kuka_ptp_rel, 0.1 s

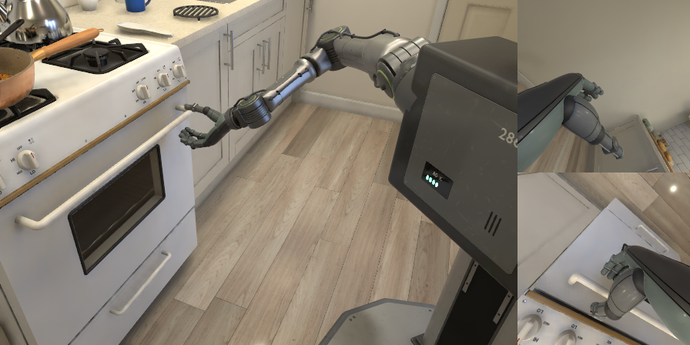R joints -31 76 119 -1 -60 -83, 417 -773 738, 70 -70 12, 8 -9 -99, 65, tips 18 15 148, 25 98 149, 5 97 149, -15 98 145, -33 100 130. L joints 4 51 121 -11 -46 151, 661 506 895, 93 -37 3, -38 -93 4, 114, tips 18 13 147, 25 -124 148, 5 -124 149, -15 -125 145, -33 -123 122. Torso joints 518. Camera 663 385 1340, -32 -76 -56, -93 37 3

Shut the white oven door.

R: PTP_REL {A1 -1.81, A2 -0.41, A3 2.76, A4 -1.64, A5 -1.90, A6 0.93}
R: GRIP(82.9)
R: SET_thumb({thumb_x 0.0, thumb_y -1.9, thumb_z 0.0})
R: SET_index({index_x 0.0, index_y 1.7, index_z 0.0})
R: SET_middle({middle_x 0.0, middle_y 1.8, middle_z 0.0})
R: SET_ring({ring_x 0.0, ring_y 1.9, ring_z 0.0})
R: SET_little({little_x 0.2, little_y 2.0, little_z -0.4})
